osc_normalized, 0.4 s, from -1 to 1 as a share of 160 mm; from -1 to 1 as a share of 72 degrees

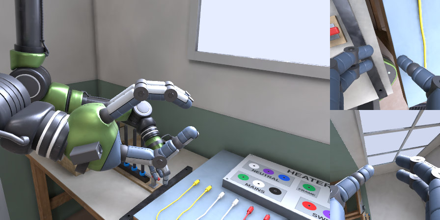R 404 -222 508, 97 0 25, -25 0 97, 30, tips 0 -24 146, 12 23 147, -12 23 147. L 415 193 121, 22 -8 -97, 40 -90 17, 32, tips 0 25 145, 12 -24 146, -12 -24 147. Base. Camera 357 -504 619, 8 94 -34, 100 -8 3

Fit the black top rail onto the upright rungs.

[-0.002, 0.000, 0.001, 0.000, 0.000, 0.000, 0.52, 0.000, 0.000, 0.000, 0.000, 0.000, 0.000, 0.000, 0.000, 0.000, -0.165, 0.063, -0.031, -0.069, 0.056, 0.208, 0.49, 0.000, 0.000, 0.000, 0.000, 0.000, 0.000, 0.000, 0.000, 0.000, 0.000, 0.000, 0.000]
